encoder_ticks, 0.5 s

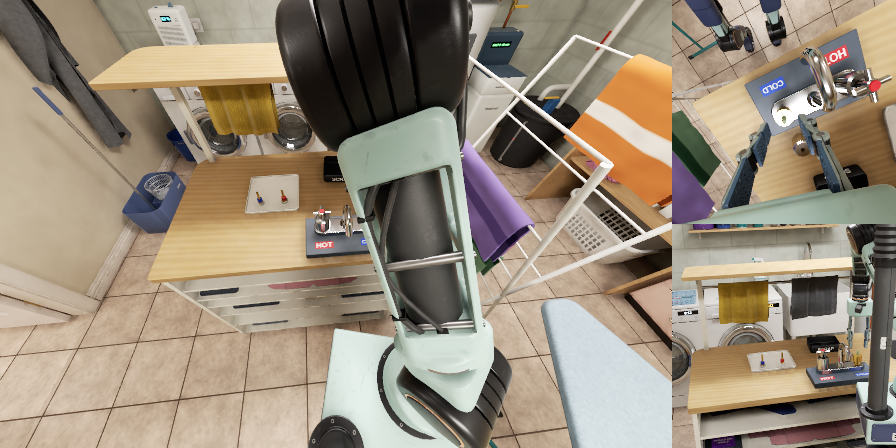R joints -57 30 -54 110 29 55 165, 463 108 141, 0 0 -100, -7 100 0, 50. Torso joints 368. Camera -7 146 646, 60 9 -80, 15 -99 0
1405,2385,1438,3297,2379,2676,3931,50,368

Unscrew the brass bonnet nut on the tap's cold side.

1447,2437,1491,3327,2439,2605,3884,50,368
